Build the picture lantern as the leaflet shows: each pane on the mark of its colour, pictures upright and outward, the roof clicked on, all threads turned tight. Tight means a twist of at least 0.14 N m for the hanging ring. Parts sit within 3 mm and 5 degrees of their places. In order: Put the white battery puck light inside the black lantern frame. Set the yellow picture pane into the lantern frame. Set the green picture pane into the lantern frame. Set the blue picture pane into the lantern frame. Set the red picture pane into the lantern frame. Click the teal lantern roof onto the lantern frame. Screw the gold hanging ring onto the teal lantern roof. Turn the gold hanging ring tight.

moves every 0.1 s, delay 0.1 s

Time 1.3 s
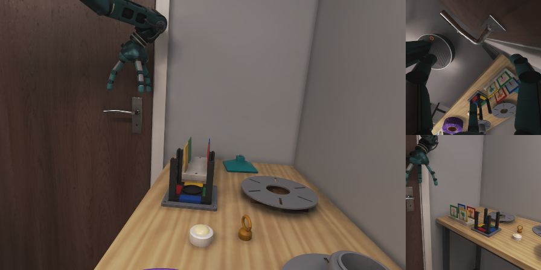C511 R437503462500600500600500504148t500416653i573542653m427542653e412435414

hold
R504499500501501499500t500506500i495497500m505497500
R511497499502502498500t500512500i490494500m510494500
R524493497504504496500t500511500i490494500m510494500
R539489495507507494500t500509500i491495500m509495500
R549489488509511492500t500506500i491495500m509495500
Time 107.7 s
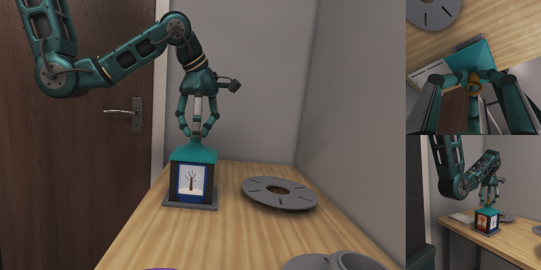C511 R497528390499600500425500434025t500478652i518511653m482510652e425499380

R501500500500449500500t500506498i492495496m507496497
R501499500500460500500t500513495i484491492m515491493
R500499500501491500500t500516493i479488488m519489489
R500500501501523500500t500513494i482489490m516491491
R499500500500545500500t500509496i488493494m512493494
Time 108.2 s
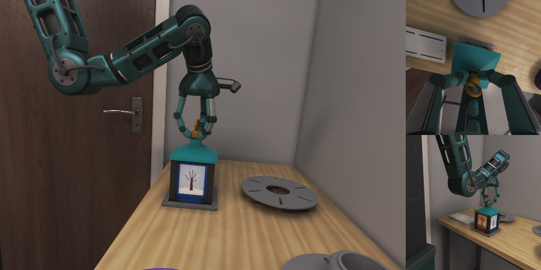C511 R497528390500600500454500411020t500481651i515509651m484509651e429498378

R499499500499554500500t500507497i491495495m510495495
R500499500500551500500t500502499i497498499m503498499
R501499501500539499500t500499500i500500499m499500500
R501500501500509499500t500499500i501500500
R500500501500478500500t500498500m499501500
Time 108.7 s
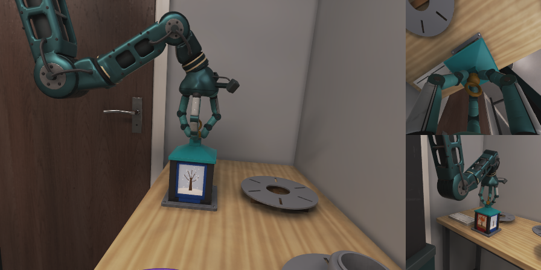C511 R497527390500600500407500462023t500480652i517510652m483510652e422500381

R500500500500456500500t500498500i501500500m498501500
R501500500500446500500t500501501m501499501
R501500500500448500500t500503499i495497498m504498498
R501500500500460500500t500509496i488493494m512493494
R500500500501491500500t500514493i481489489m519489489
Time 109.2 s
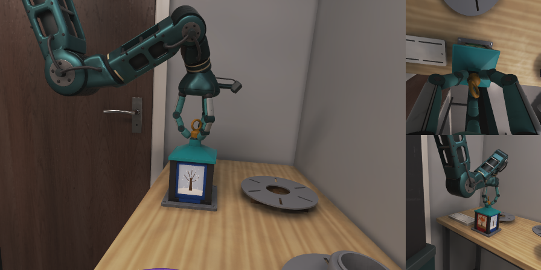C511 R497528390500600500467500406022t500481651i517510652m483510651e431497378

R500500500500523500500t500511495i484490491m516491491
R499499500500546500500t500507497i487493494m512493494
R499499500500554500500t500506498i491495496m509495496
R500499500500551500500t500502499i497498499m503498499
R501499500500539499500t500500499i500500499m499500500
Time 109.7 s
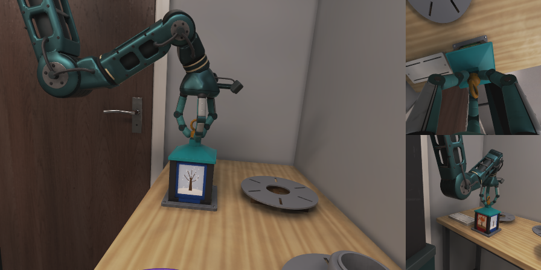C511 R497528390499600500414499449022t500481651i517510652m483510652e423499380

R500500500500509499500t500499500i501500500
R500500500500478500500t500498500i501500499m499501499
R500500500500455500500t500499500
R500500500500446500500t500500501i501501501m501499501
R501500500500449500500i498499500m502499500
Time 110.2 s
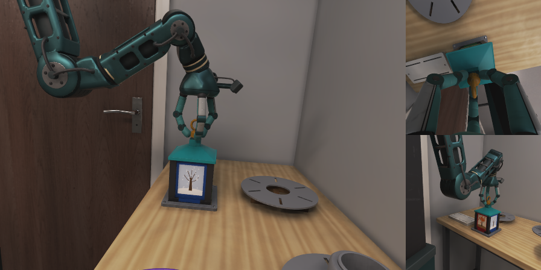C511 R497528390500600500432500427025t500480651i519511651m482510651e425499380

R501500500500460500500t500506498i490494496m510494496
R500500500500491500500t500513494i482489490m517490490
R500500500500523500500t500514493i481489489m518489489
R499499500500545500500t500507497i488493494m512493494
R499499500500554500500t500505498i491495496m509495496
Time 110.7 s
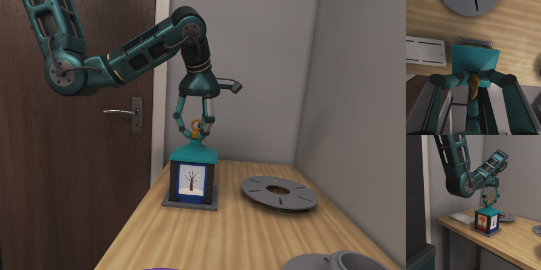C511 R497528390499600500439499421020t500482651i516509651m484509651e427499379

R500499501500551500500t500502499i497498499m503498499
R500499501500539499500t500500499i501500500m499500500
R500499500500509499500t500499500
R500500500500478500500t500498500i501501500m499501500
R500500500500455500500t500499500
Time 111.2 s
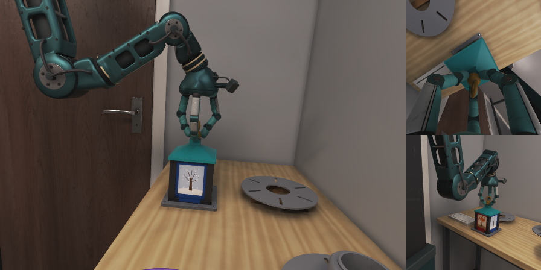C511 R497528390500600500411500455024t500481651i518510652m483510652e422500381

R500500500500446500500t500499501i499499500m501500500
R501500500501449500500t500505499i492495497m508496497
R501500500501460500500t500510496i486492493m514492493
R501500500500491500500t500514493i481489489m519489489
R500500500500523500500t500508496i488493494m512493494
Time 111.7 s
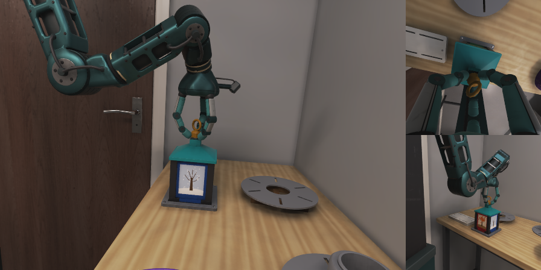C511 R497528390500600500469500405021t500482651i516510651m484509651e431497378

R499500500500545500500
R499499500500554500500t500505498i492495496m509495496
R500499500500551500500t500502499i497498499m503498499
R501499500500539499500t500500499i500500499m499500500
R501500500500509499500t500499500i501500500
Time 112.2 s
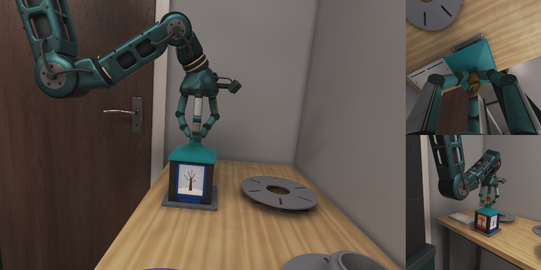C511 R497528390499600501411500455022t500481651i517510651m484509652e423500380

R500500501500478500500t500499500m499500500
R500500500500455500500m500500499
R501500500500446500500t500498501m500500501
R501500500500449500500t500502500i495497498m505497498
R501500500500458500500t500507497i490494495m511494495
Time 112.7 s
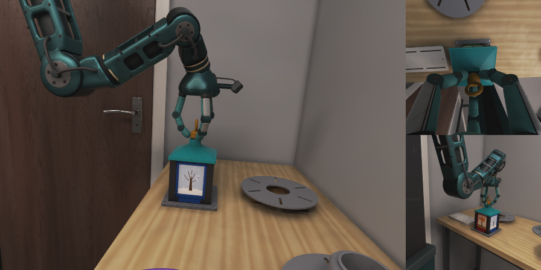C511 R497528390500600500447500415025t500479651i518511652m482510652e427499379

R500500500500475500500t500512495i484491492m516491491
Rt500512494i483490490m517490490
Rt500506497i488493494m512493494
hold
R501499500500503500500
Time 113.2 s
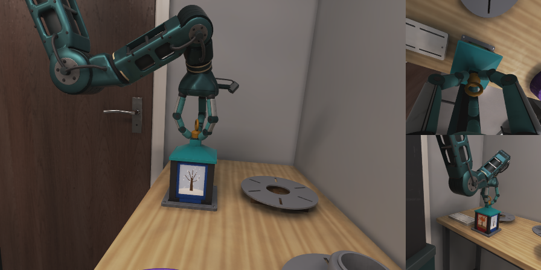C511 R497528390500600500475500403021t500482650i517510651m484509651e432497378

R501499500500516500500
R500498500500532500500
R499498500500546500500
R499499500500554500500t500505498i491495496m509495496
R499499500500551499500t500502500i497498499m503498499
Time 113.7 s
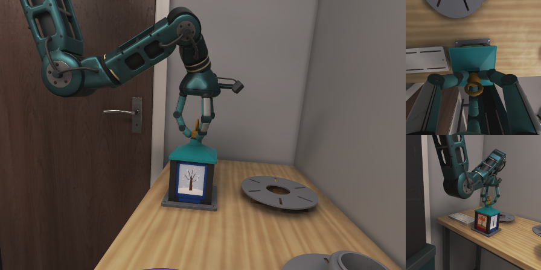C511 R497528390499600500424499435021t500481651i517510651m484509651e425499380

R500498500500539499500t500499500i501500500m499500500
R500499500500508500500t500499500m499501500
R500500500500477500500i501500499
R500500499500456500500
R501500500500446500500t500500502i502501501m499501501
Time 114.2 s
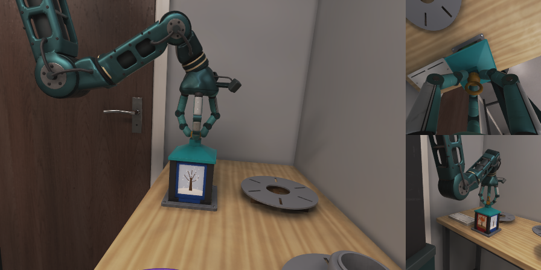C511 R497527390500600500419500442025t500480651i519511651m482510652e423499380

R501500500500449500500t500500501i499499500m502499499
R500500500501461500500t500506497i491495496m510494495
R500500500501491500500t500512493i483490491m518490490
R500500500500522500500t500513494i483490491m519489490
R499500500500545501500t500506497i490494495m512493494
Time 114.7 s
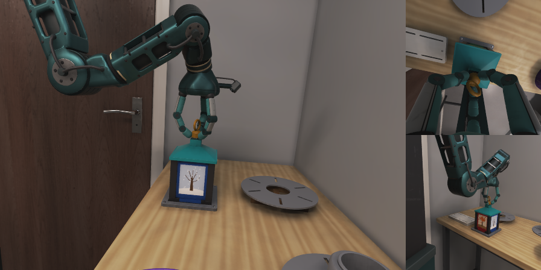C511 R497527390500600500461500408020t500482650i516509650m484509651e431497378

R499499500500554500500t500504498i492496497m509495496
R500499500500551500500t500502499i497498499m503498499
R500499501500539499500t500500499i500500499m499500500
R500500501500509499500t500499500i501500500m499501500
R500500500500478500500
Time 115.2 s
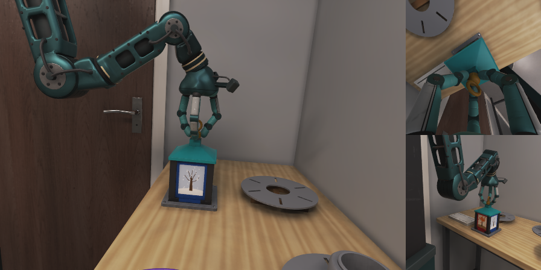C511 R497527390500600501407500463023t500481650i518510651m483510652e422500381

R500500499500455500500
R501500500500446500500t500496502i503502502m501499501
R501500500500449500500t500500501i498499500m503498499
R501500500500460500500t500507497i490494495m511494494
R500500500500491500500t500514493i482490490m518490489
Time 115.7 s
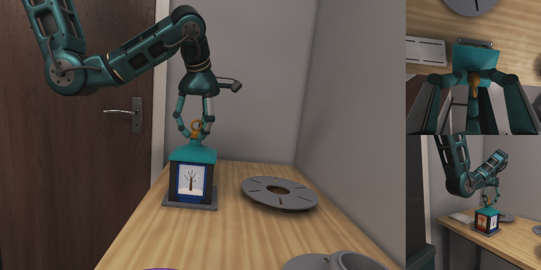C511 R497527390500600500466500406023t500480651i518510651m484509651e431497378

R500499500500523500500t500512494i482490490m518490490
R499499500500545500500t500506498i489494495m511494495
R499499500500554500500t500504498i492495496m508495496
R500499500500551500500t500502499i497498499m503498499
R500499500500539499500t500500499i501500500m500500499
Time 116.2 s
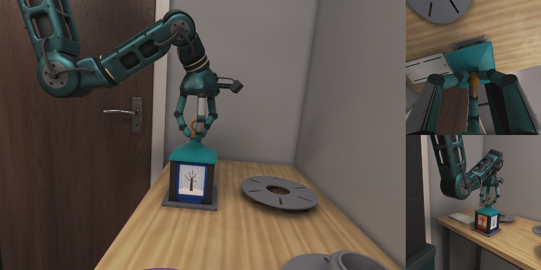C511 R497528390499600500414499449021t500481651i517510651m484509651e423499380

R500499500500509499500t500499500m499500500
R500500500500477500500m500500499
R500500500500455500500
R500500500500446500500t500498501m500500501
R501500500501449500500t500503499i493496497m507496497
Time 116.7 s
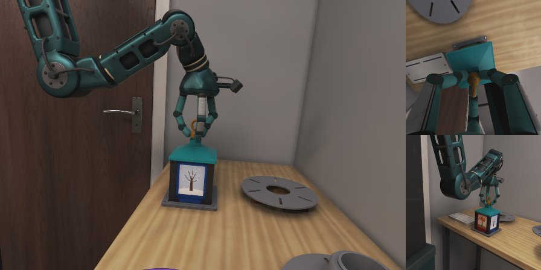C511 R497527390500600500431500427024t500480651i518511651m483510651e425499380

R501500500501460500500t500509497i487492494m513492494
R501500500500491500500t500513494i482490490m518490489
R500500501500523500500m517490490
R499500501500545501500
R499499500500554500500t500508497i488493494m513493494
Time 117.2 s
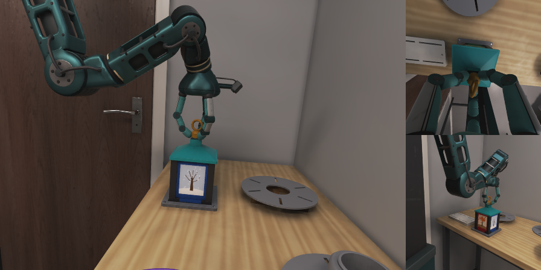C511 R497528390499600500439500421020t500482650i516509650m485509651e427499379

R500499500500551500500t500503499i496498498m504497498
R501499500500539499500t500499500i501500500m499500500
R501499500500509499500
R500500500500478500500
R500500500500455500500
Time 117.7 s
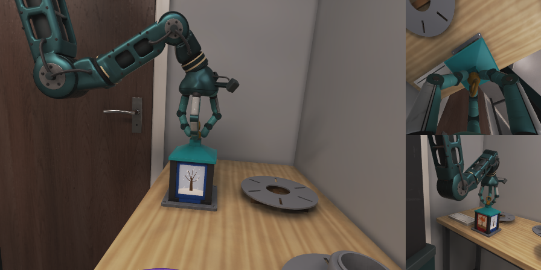C511 R497527390500600501411500455024t500480651i518511651m483510651e422500381

R500500500500446500500t500499501i499500500
R501500500500449500500t500505499i492495497m509495497
R501500500500460500500t500511496i485491493m516491492
R501500500500491500500t500513494i482490490m518490490
R500500501500523500500
